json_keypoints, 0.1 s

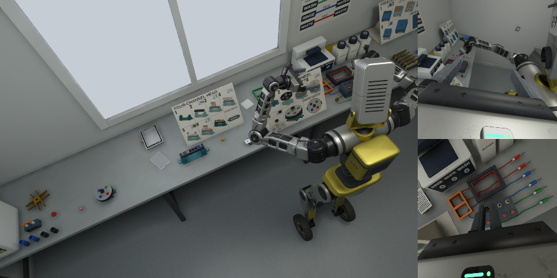R 546 -412 213, 50 -14 -86, -29 -96 -1, 11. L 346 98 559, -5 -97 -25, -100 5 3, 110. Base. Camera -460 770 1629, 55 -8 -83, -36 -92 -15
{"right": {"points": [486.3, -395.0, 316.0, 550.5, -397.5, 213.4, 541.7, -426.9, 213.3]}, "left": {"points": [352.6, 213.6, 589.0, 281.5, 100.6, 561.0, 411.3, 94.6, 557.4]}, "base": [0.0, 0.0, 0.000]}

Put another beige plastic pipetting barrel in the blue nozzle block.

{"right": {"points": [485.7, -398.8, 372.0, 548.7, -402.0, 269.4, 544.4, -421.5, 269.3]}, "left": {"points": [352.6, 213.5, 589.1, 281.6, 100.4, 561.0, 411.4, 94.5, 557.4]}}
